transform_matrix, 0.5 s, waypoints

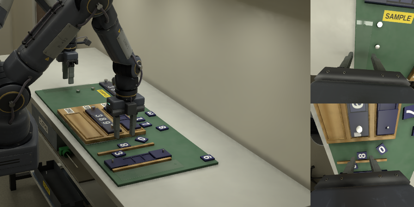R 426 -179 58, 0 1 -100, 100 2 0, 43. L 440 385 56, 0 0 -100, 0 -100 0, 57. Base. Camera -213 -1474 726, 46 81 -36, 88 -48 6
right matrix: -0.020 1.000 0.001 0.426 1.000 0.020 0.006 -0.179 0.006 0.001 -1.000 0.058; gripper: 0.043
left matrix: 1.000 0.003 0.001 0.440 0.003 -1.000 -0.003 0.385 0.001 0.003 -1.000 0.056; gripper: 0.057
base: 0.000 0.000 0.000

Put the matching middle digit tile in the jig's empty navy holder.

right matrix: -0.023 1.000 -0.001 0.425 1.000 0.023 0.003 -0.181 0.003 -0.001 -1.000 0.025
left matrix: 1.000 0.003 0.002 0.440 0.003 -1.000 -0.003 0.385 0.002 0.003 -1.000 0.056
